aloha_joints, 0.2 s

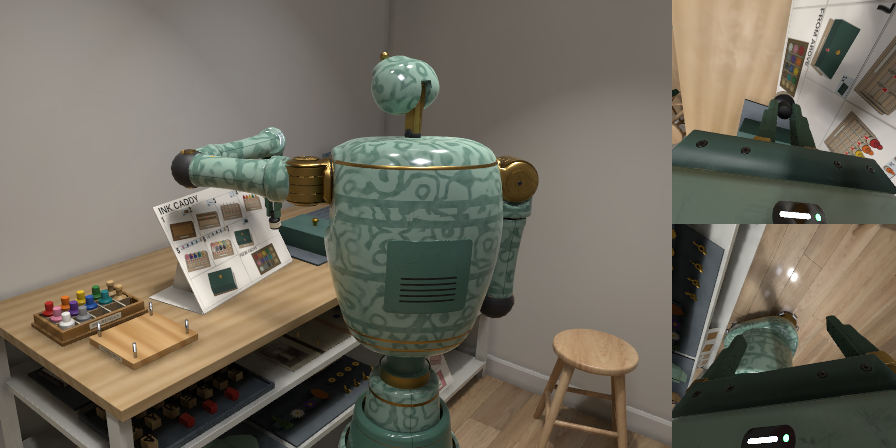R joints 1 -1 -4 100 38 -117 43, 351 -216 691, 0 0 -100, 0 -100 0, 110. L joints 93 68 -83 117 126 -112 50, 426 317 1024, 4 -2 -100, 60 80 1, 17. Torso joints 337. Base. Camera -1280 317 1573, 94 -10 -32, -10 -99 2
[1.627, 1.182, -1.441, 2.046, 2.201, -1.960, 0.865, 0.16, 0.025, -0.014, -0.069, 1.754, 0.666, -2.044, 0.752, 1.00, 0.337, 0.000, 0.000, 0.000]

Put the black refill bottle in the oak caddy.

[1.621, 1.374, -1.424, 2.161, 2.232, -1.958, 0.823, 0.00, 0.025, -0.014, -0.070, 1.754, 0.665, -2.044, 0.752, 1.00, 0.337, 0.000, 0.000, 0.000]
